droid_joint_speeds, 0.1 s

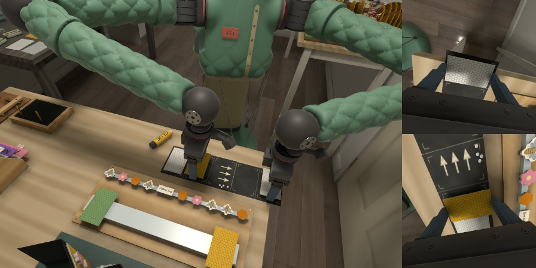R joints 110 43 -113 115 -82 76 -6, 695 -154 34, 1 -1 -100, 96 -27 1, 89. L joints 93 34 -94 105 91 -87 -35, 746 55 23, 0 0 -100, 96 -27 0, 89. Torso joints 541. Camera 1097 -152 585, -68 0 -73, -2 100 3

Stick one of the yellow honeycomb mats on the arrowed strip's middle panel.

[-0.01, 0.01, -0.01, 0.03, -0.02, -0.01, 0.02, 0.29, 0.00, 0.00, 0.00, 0.01, 0.00, 0.00, 0.00, 0.29, 0.000]
